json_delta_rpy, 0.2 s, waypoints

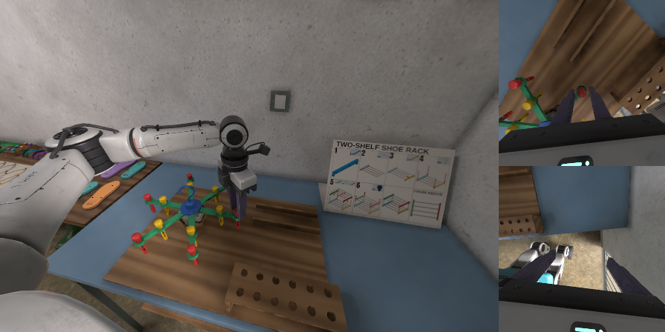R 310 -320 320, 0 0 -100, 0 -100 0, 128. L 454 231 151, 0 0 -100, -50 -86 0, 36. Base. Camera 150 39 551, 75 37 -55, 44 -90 0

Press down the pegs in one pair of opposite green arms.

{"right": {"position": {"x": 0.0, "y": -0.1, "z": 0.2}}, "left": {"position": {"x": 0.0, "y": 0.0, "z": 13.5}}}
